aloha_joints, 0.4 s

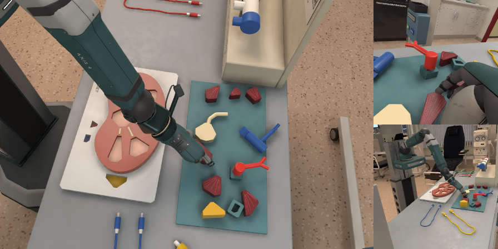R joints -2 61 93 -20 42, 715 61 883, 23 41 -88, 87 -49 0, 51, tips 15 2 124, 15 92 125, 6 45 62. Torso joints 752. Camera 779 -253 1664, -15 42 -90, 90 44 5
[-0.042, 1.072, 1.627, -0.349, 0.726, 0.53, 0.015, 0.002, 0.124, 0.015, 0.092, 0.125, 0.006, 0.045, 0.062, 0.752]

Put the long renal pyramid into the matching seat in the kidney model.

[-0.045, 0.999, 1.639, -0.279, 0.557, 0.61, 0.015, -0.004, 0.124, 0.015, 0.097, 0.125, 0.006, 0.044, 0.072, 0.751]
